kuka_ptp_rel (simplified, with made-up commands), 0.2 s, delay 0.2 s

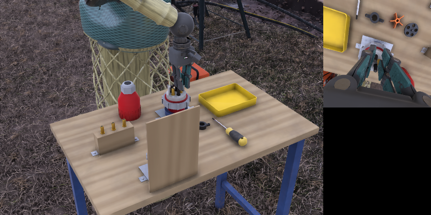R joints 131 35 38 117 -68 -55 64, 655 -170 168, 0 1 -100, -7 -100 -1, 17. Torso joints 727. Base. Camera 1723 -943 913, -71 45 -54, 55 84 -2

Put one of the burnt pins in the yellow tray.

PTP_REL {A1 -1.31, A2 -0.12, A3 -0.03, A4 -0.13, A5 -1.29, A6 0.69, A7 0.74}
SET_torso({t1 1.2})
